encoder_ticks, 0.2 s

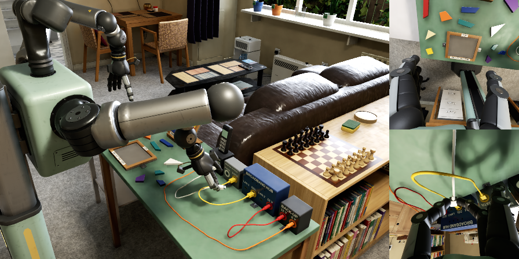R joints 109 40 -129 128 -75 -29 123, 485 -281 96, 39 -27 -88, 60 80 1, 10, tips 0 -16 145, 23 82 144, 0 12 146, -23 77 146. L joints 148 47 -130 128 -73 33 -108, 414 255 300, 0 0 -100, 0 -100 0, 126, tips 0 76 145, 23 -74 147, 0 -74 147, -23 -74 147. Torso joints 690. Base. Camera -177 -974 857, 55 68 -49, 78 -63 0
3286,2501,585,3503,1197,1720,3449,10,0,-16,145,23,82,144,0,12,146,-23,77,146,3734,2588,572,3504,1212,2421,819,126,0,76,145,23,-74,147,0,-74,147,-23,-74,147,690,0,0,2048

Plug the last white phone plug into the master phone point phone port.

3270,2523,611,3492,1240,1697,3307,0,0,2,137,23,88,140,0,-15,132,-23,77,146,3736,2588,573,3503,1211,2423,818,126,0,76,145,23,-74,147,0,-74,147,-23,-74,147,689,0,0,2048
